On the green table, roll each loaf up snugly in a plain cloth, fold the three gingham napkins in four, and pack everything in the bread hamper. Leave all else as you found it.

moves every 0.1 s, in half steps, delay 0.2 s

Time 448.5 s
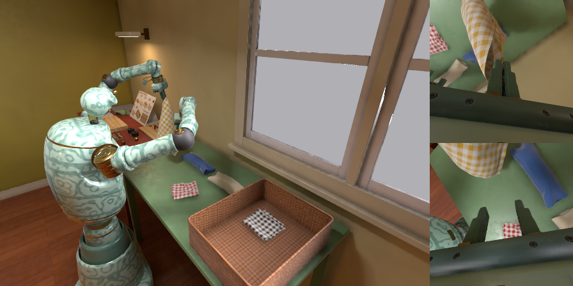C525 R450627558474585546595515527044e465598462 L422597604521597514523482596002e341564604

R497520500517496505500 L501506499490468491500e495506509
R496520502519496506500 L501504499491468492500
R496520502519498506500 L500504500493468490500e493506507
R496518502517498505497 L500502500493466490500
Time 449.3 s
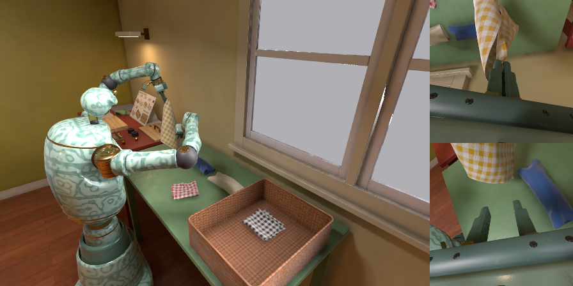C525 R449636558465568564592514535038e468613452 L422599604528595513472495596002e338566607

R497518503519496506500 L500502500491466492500e493504505
R496518502516496506500 L500500500491468489500
R494516503516498506500 L499500499490468491500e494502503
R494516503516500504497 L499498499488468495500e501504501
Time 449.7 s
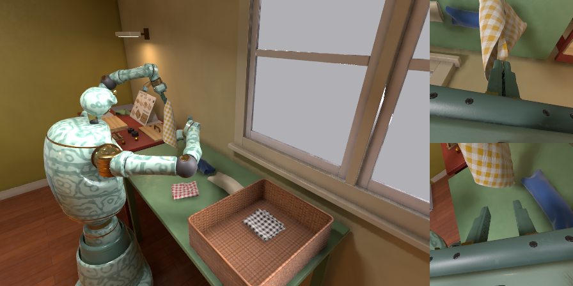C525 R449640559461557572591513539038e468621448 L422600604531594515448503586002e336567609

R494516503514500502500 L499500499484470499500
R496516504514502502500 L499500499483470501500
R494516503514502502500 L499498499482470499500e506502500
R493514502514502502500 L499498499480470501500e509508505
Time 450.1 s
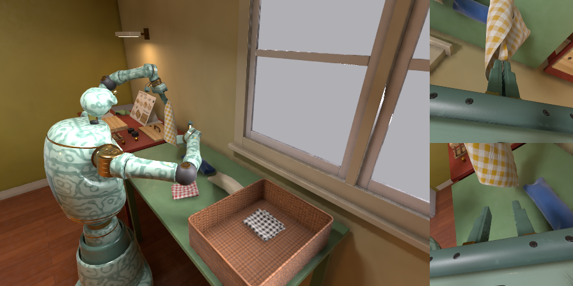C525 R448644560458547578590511541035e467628446 L423600604531594513430513570002e336567609

R493514505513502504500 L497500500480470501500
R493516505513502504500 L499500499482470502500e507506504
R490516505514502502500 L499500499482470502500e510512507
R490514505514502502500 L499500499480470501500
